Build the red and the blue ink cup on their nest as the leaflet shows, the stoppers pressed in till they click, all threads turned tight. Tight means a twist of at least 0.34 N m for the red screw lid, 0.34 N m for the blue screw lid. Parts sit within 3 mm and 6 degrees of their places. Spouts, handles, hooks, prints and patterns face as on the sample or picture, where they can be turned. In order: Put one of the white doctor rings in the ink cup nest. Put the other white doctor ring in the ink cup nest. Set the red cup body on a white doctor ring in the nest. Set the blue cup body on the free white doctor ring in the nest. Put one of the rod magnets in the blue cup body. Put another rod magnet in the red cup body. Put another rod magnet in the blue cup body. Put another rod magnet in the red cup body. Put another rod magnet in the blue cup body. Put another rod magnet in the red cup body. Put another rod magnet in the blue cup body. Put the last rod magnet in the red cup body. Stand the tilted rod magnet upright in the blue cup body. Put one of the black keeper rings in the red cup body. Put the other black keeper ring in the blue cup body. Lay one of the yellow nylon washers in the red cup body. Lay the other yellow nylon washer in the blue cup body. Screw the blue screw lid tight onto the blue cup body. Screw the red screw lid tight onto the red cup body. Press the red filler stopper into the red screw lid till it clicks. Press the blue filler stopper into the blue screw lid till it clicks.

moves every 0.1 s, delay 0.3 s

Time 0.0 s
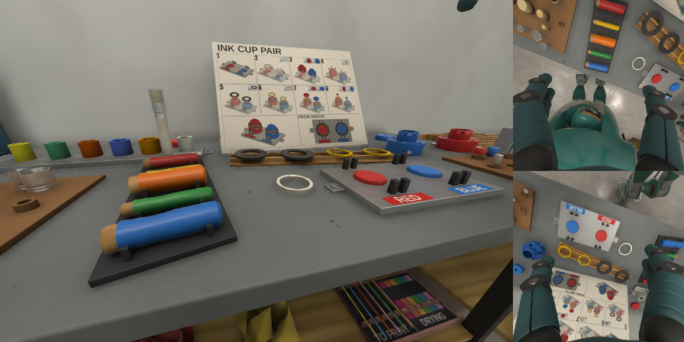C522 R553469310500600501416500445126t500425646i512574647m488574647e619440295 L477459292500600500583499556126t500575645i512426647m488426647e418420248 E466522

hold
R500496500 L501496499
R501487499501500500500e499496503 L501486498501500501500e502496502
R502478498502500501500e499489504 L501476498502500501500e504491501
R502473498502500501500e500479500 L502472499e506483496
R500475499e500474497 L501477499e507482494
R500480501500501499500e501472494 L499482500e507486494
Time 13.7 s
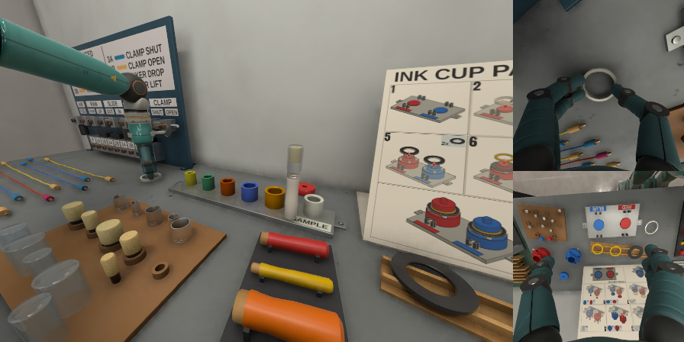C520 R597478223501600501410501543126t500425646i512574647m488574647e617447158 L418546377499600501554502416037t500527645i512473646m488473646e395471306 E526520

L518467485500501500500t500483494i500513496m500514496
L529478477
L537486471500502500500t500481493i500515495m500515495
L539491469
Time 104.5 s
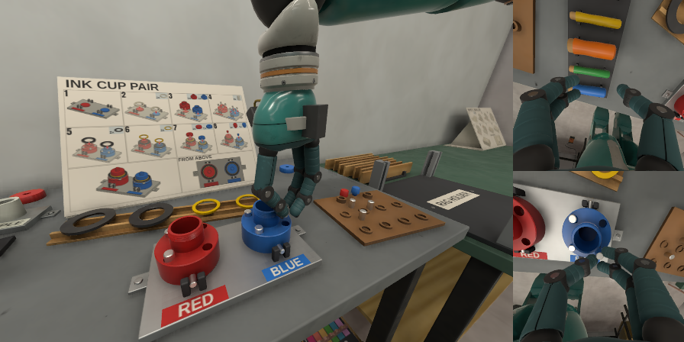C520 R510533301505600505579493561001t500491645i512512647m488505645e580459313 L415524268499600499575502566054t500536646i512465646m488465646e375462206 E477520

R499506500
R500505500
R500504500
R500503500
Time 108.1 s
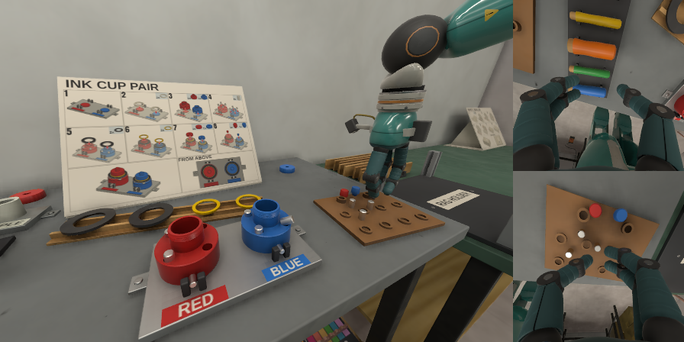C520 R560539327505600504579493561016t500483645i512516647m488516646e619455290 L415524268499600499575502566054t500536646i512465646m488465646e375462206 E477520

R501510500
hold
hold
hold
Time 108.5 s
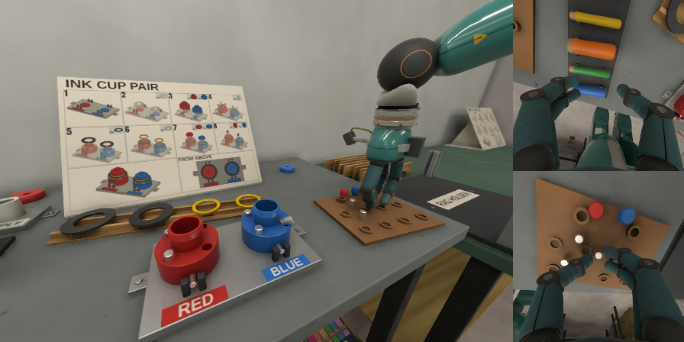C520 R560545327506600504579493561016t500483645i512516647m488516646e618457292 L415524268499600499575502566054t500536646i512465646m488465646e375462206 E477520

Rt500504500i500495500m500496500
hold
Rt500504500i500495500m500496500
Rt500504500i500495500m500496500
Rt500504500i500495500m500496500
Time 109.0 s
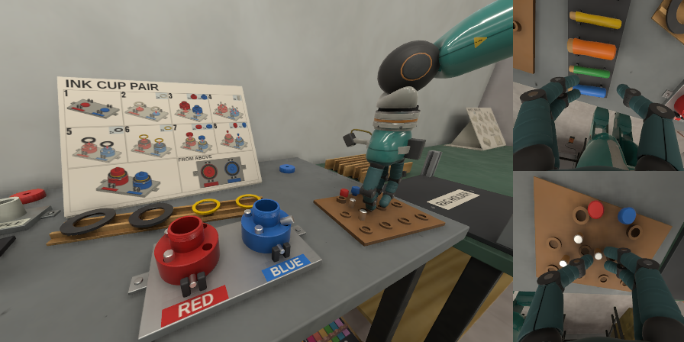C520 R560545327505600504579493561011t500486645i512513647m488514646e618457292 L415524268499600499575502566054t500536646i512465646m488465646e375462206 E477520

Rt500499500i500499500m500496500
Ri500500499m500496500
Rm500496500
Ri500498499m500498500
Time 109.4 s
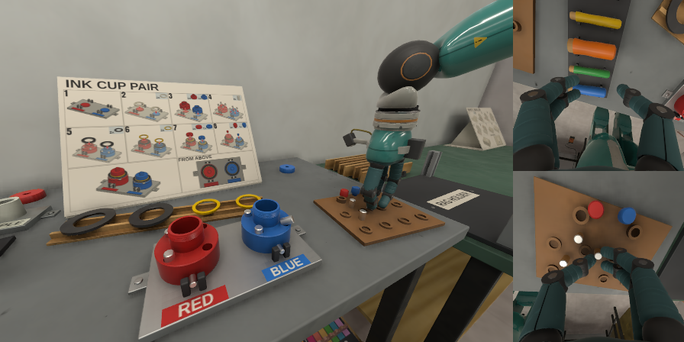C520 R560545327505600504579493561005t500488646i512511647m488509646e618457292 L415524268499600499575502566054t500536646i512465646m488465646e375462206 E477520

Rt500504499i500496499m500499499
Rt500506498i500494499m500498499
hold
Ri500495498
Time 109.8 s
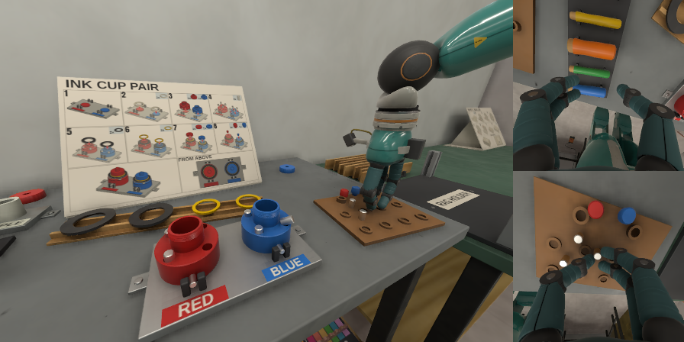C520 R560545327505600504579493561005t500486645i512510646m488506646e618457292 L415524268499600499575502566054t500536646i512465646m488465646e375462206 E477520

Ri500494498
hold
hold
R499495500
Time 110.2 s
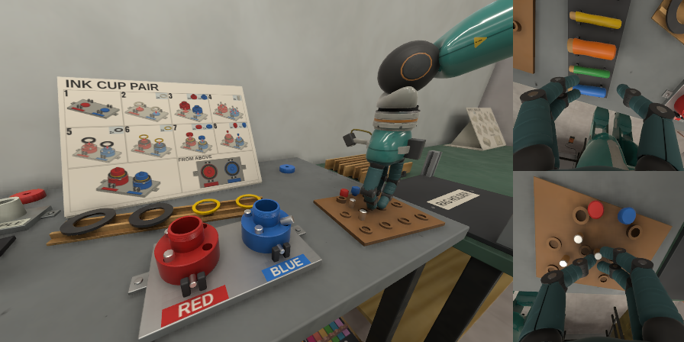C520 R560545327505600504579493561002t500488645i512510647m488505645e618457292 L415524268499600499575502566054t500536646i512465646m488465646e375462206 E477520

R499488500
R500477500
R500468500
R496463497
R489463494
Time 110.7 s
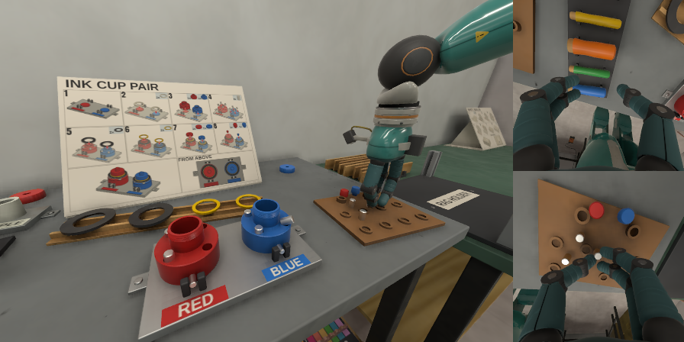C520 R559542327505600504579493561002t500488645i512510647m488505645e619455290 L415524268499600499575502566054t500536646i512465646m488465646e375462206 E477520

R480470490e493491505
R471480486e487495512
R462491482e479499520
R456499479
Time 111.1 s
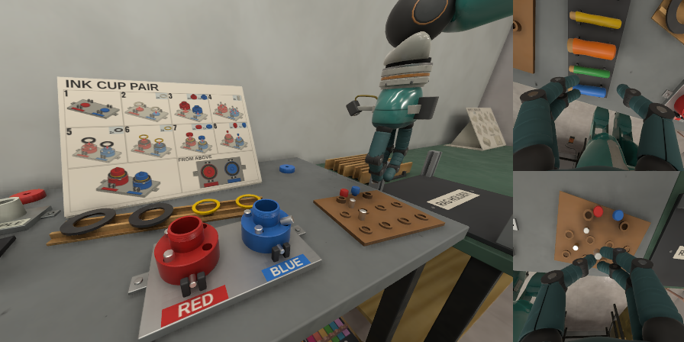C520 R556526325506600505579493561002t500488645i512510647m488505645e619451290 L415524268499600499575502566054t500536646i512465646m488465646e375463206 E477520

R452503477t500504499i500493497
R451504476
R451504476
R452504477e453503524
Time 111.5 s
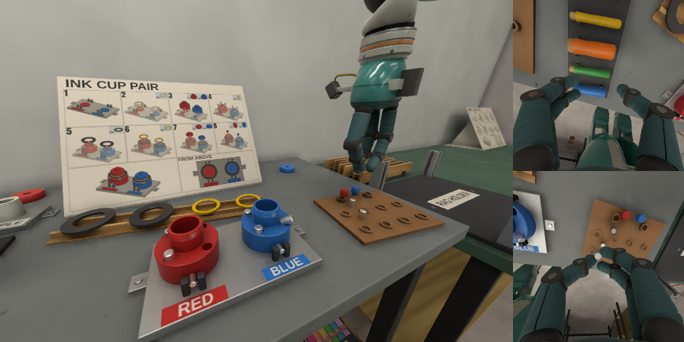C520 R539522316506600505579493561002t500488645i512510647m488505645e607452300 L415524268499600499575502566054t500536646i512465646m488465646e375462206 E477520

R452504477e449502521
R452504477500500500500e447504518
R452504476e445505514
R452505477e445505509
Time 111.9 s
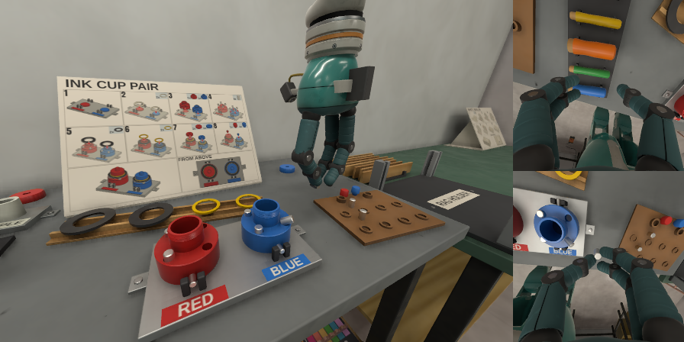C520 R518524305506600504579493561002t500488645i512510647m488505645e586454311 L415524268499600499575502566054t500536646i512465646m488465646e375462206 E477520

R455507479
R460509481
R469511485
R478511490
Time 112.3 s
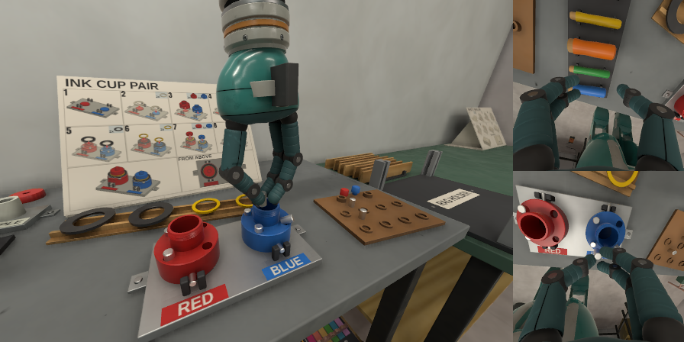C520 R500525296506600504579493561002t500488645i512510647m488505645e568455315 L415523268499600499575502566054t500536646i512465646m488465646e375462206 E477520

R488510494
R496508498
R500505500
R500502500501500500500
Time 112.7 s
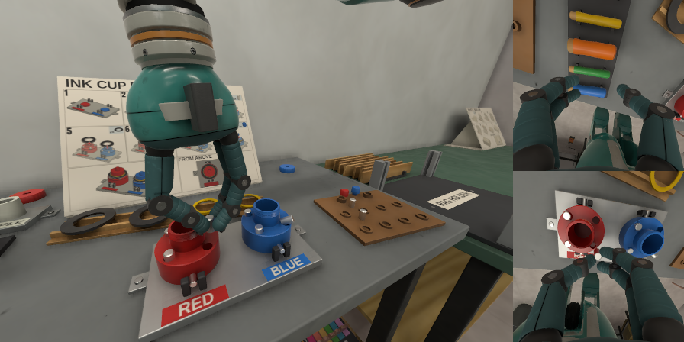C520 R485531288506600503579493561002t500488645i512510647m488505645e550460315 L416524268499600499575502566054t500536646i512465646m488465646e375462206 E477520

hold
hold
R501504501
R501509502
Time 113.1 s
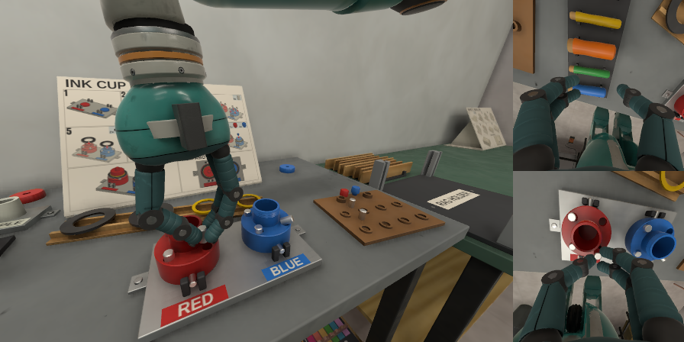C520 R484532288506600504579493561002t500488645i512510647m488505645e549460315 L415524268499600499575502566054t500536646i512465646m488465646e375462206 E477520

R501509502
R500506501
R499504500
R499504500
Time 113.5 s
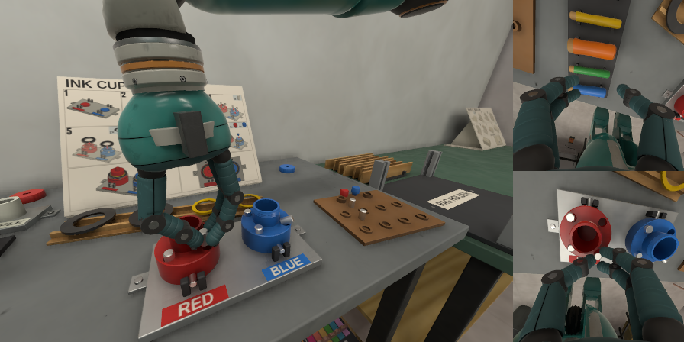C520 R485535288506600504579493561002t500488645i512510647m488505645e550462315 L415524268499600499575502566054t500536646i512465646m488465646e375462206 E477520

R500503500
R500501500
hold
hold
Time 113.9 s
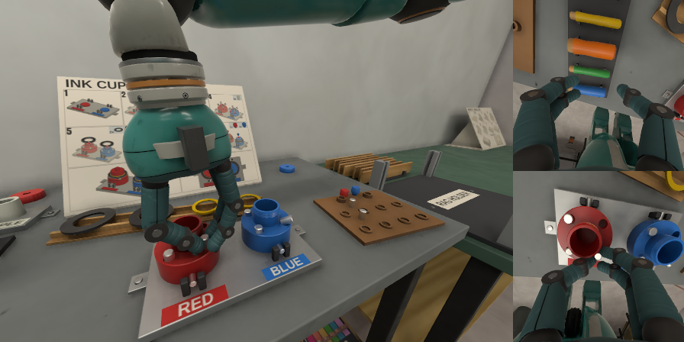C520 R484537288506600504579493561002t500488645i512510647m488505645e549463315 L415524268499600499575502566054t500536646i512465646m488465646e375462206 E477520

R500500500500499500500t500502500i500496499
Rt500501500i500499500
R500500500500499500500t500498500i500501500m500502500
Rt500497500i500503500m500503500
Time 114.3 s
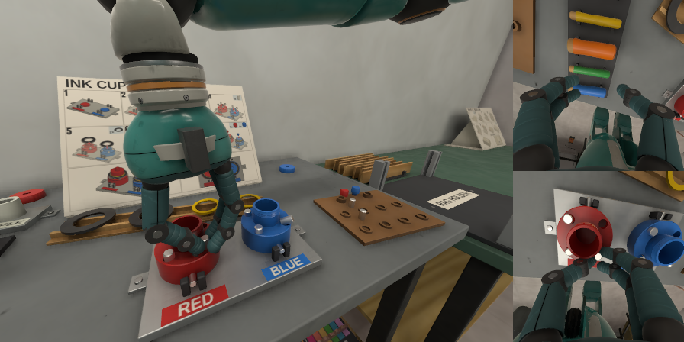C520 R485537288506600504579493561002t500488645i512510647m488505645e550463315 L415524268499600499575502566054t500536646i512465646m488465646e375462206 E477520

Rt500495500i500504499m500505500
R500498500500501500500t500494500i500505499m500509500
R500493500t500494500m500508501
R500485500t500498500i500502500m500507501
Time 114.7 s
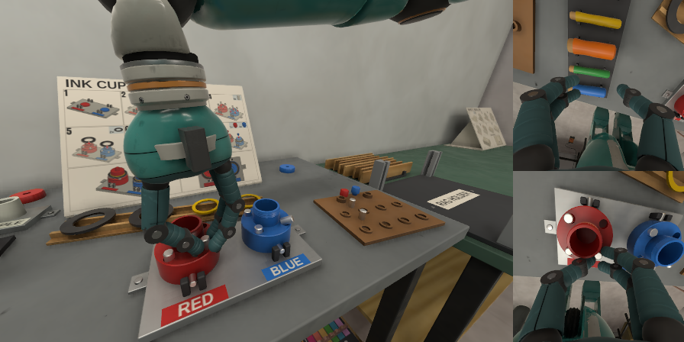C520 R485537288506600504578493562007t500486645i512513647m488507645e550463315 L415524268499600499575502566054t500536646i512465646m488465646e375462206 E477520

R504476501
R510470504500499500500t500501500
R522477508500497500500
R534487514500495500500
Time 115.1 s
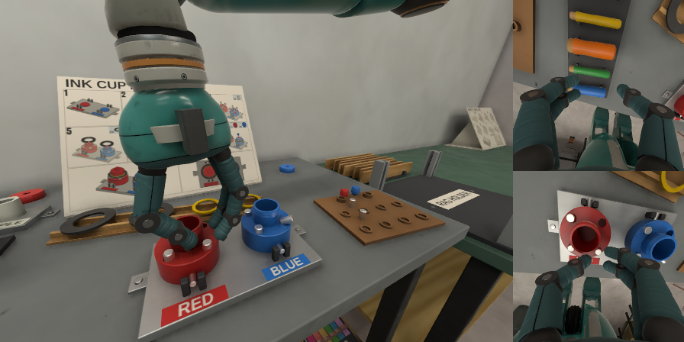C520 R485530289506600504579493561017t500482645i512516647m488515646e551459315 L415524268499600499575502566054t500536646i512465646m488465646e375462206 E477520

R543497518499494500500e549494498
R549502520499493499500
R550504520499492499500
R550505520500492500500
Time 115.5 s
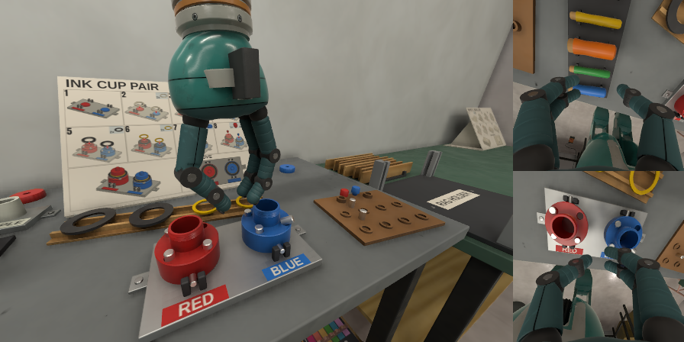C520 R499524295505600505575493566017t500482645i512516647m488516646e567455315 L416524268499600499575502566054t500536646i512465646m488465646e375462206 E477520

R550505520500493500500
R550505520500493500500
R549504521500492500500
R549505521500492499500e544493471
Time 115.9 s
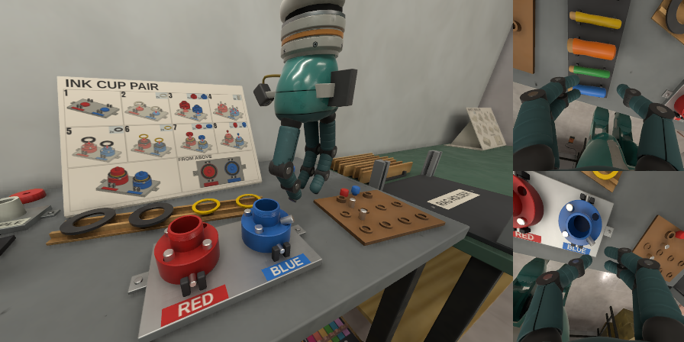C520 R521526304504600505566493574017t500482645i512516647m488516646e593455309 L415524268499600499575502566054t500536646i512465646m488465646e375462206 E477520

R546507519500493499500
R542510517500494500500
R531517513500496500500
R519521508500497500500
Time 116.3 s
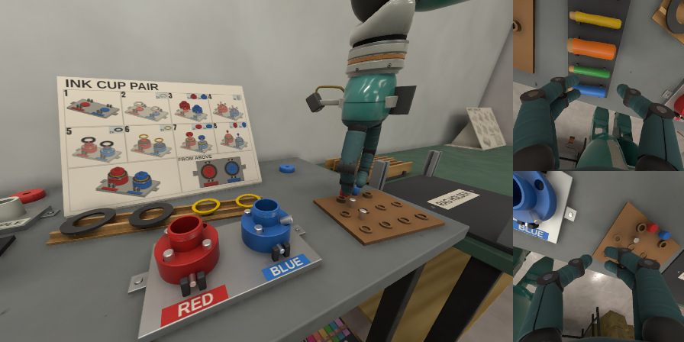C520 R542528314504600506557493582017t500482645i512516647m488516646e612453296 L415523268499600499575502566054t500536646i512465646m488465646e375462206 E477520

R508519504
R502514501
hold
R499502500
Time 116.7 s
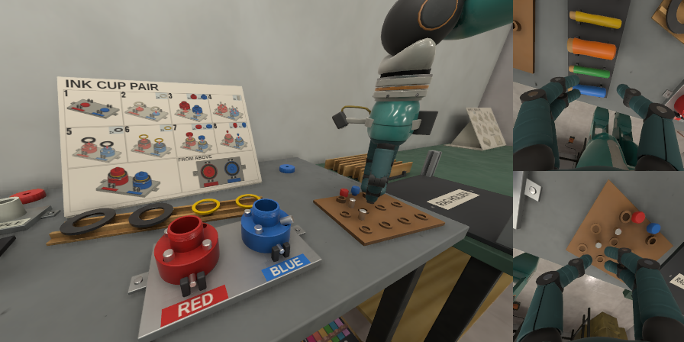C520 R551536318503600506553493584017t500482645i512516647m488516646e618454292 L415524268499600499575502566054t500536646i512465646m488465646e375462206 E477520

hold
hold
R499506501
R499512502500500499500
R500516501
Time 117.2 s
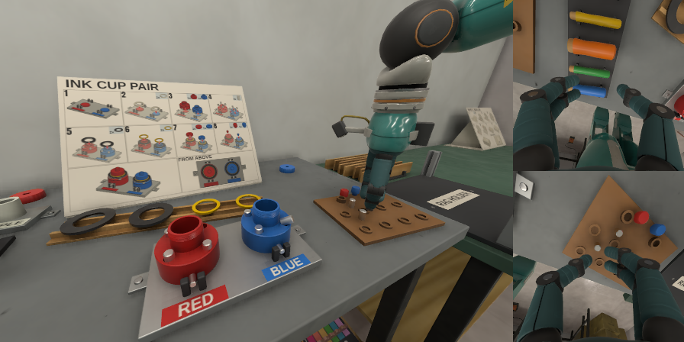C520 R551538318503600506554493584017t500482645i512516647m488516646e617455292 L415524268499600499575502566054t500536646i512465646m488465646e375462206 E477520

R500516501
R500510500
hold
R500500500
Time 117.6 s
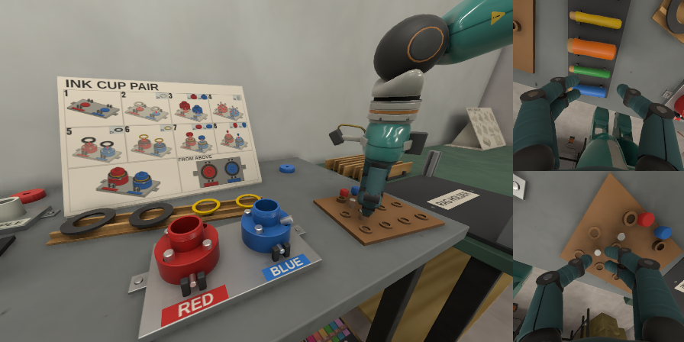C520 R551543318504600506554493584017t500482645i512516647m488516646e616458294 L415524268499600499575502566054t500536646i512465646m488465646e375462206 E477520

hold
Rt500504500i500496500m500497500
Ri500495500m500496500
Rt500505500i500495500
Rt500505500i500495500m500496500
Rt500505500i500495500m500496500
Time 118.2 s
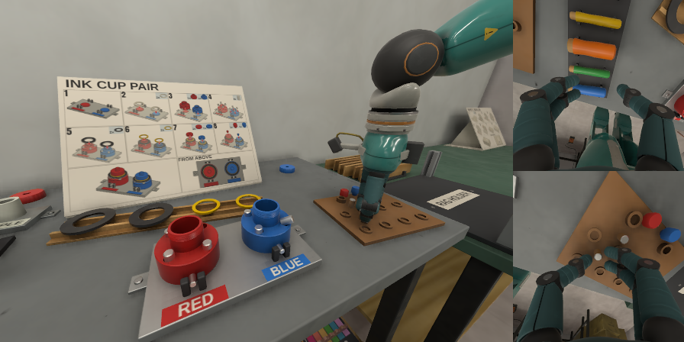C520 R551545318504600506554493584014t500484645i512515647m488515646e616458295 L415524268499600499575502566054t500536646i512465646m488465646e375462206 E477520

Rt500499500i500499500m500496500
Rt500499500m500496500
Rm500496500
Rm500496500
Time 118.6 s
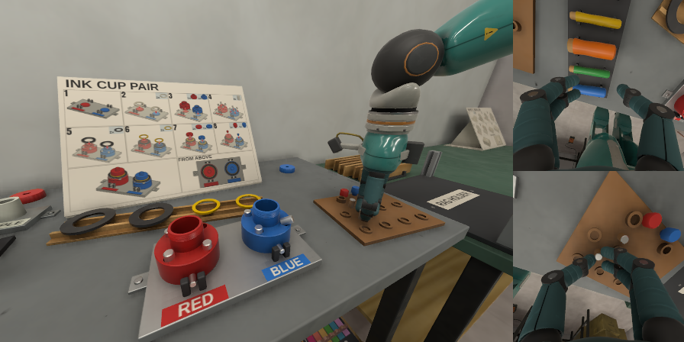C520 R551545318504600506554493584005t500488646i512511647m488510646e616458295 L415524268499600499575502566054t500536646i512465646m488465646e375462206 E477520

Rt500503499i500497499m500500499
Rt500506498i500494498m500498499
Rm500499499
Rt500505498m500498499
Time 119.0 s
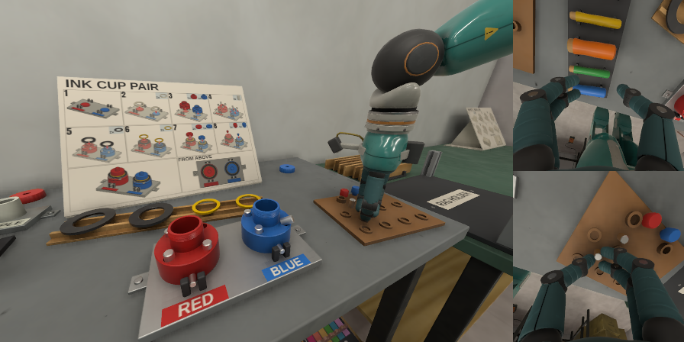C520 R551545318504600506554493584005t500487646i512511647m488506646e616458294 L415524268499600499575502566054t500536646i512465646m488465646e375462206 E477520

Ri500494498
hold
hold
R500494500
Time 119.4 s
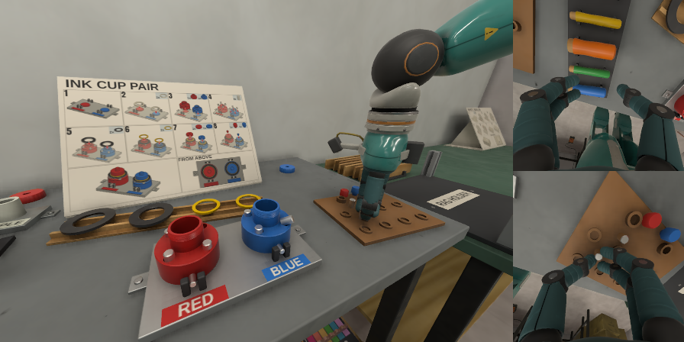C520 R551545318504600506554493584002t500489645i512511647m488505645e616458294 L415524268499600499575502566054t500536646i512465646m488465646e375462206 E477520

R500487500
R498477499500499500500
R495469499500496500500
R487468499500490500500
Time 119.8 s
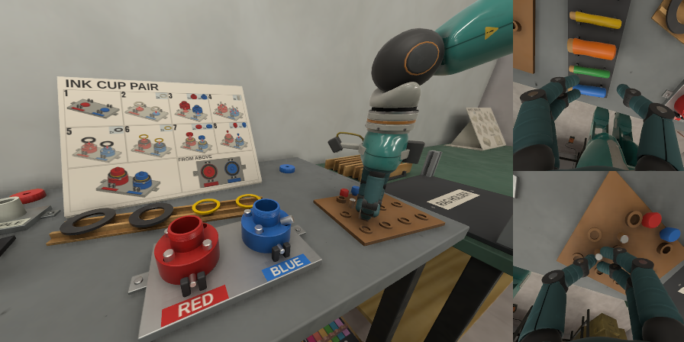C520 R551543318504600506554493584001t500489645i512511647m488504645e616457294 L415524268499600499575502566054t500536646i512465646m488465646e375462206 E477520

R477472497500482500500e489492508
R465482496499472500500e477496518
R456491495499465500500e470500524
R450498495500461500500
